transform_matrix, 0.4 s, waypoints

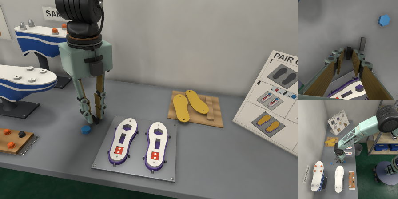R 931 -39 34, 0 0 -100, 76 -65 0, 27. Camera 444 -264 453, 82 7 -56, 13 -99 7
matrix: 0.653 0.757 0.001 0.931 0.757 -0.653 0.000 -0.039 0.000 0.001 -1.000 0.034; gripper: 0.027

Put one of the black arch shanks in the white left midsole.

matrix: 0.653 0.757 0.003 0.931 0.757 -0.653 0.000 -0.039 0.002 0.003 -1.000 0.031
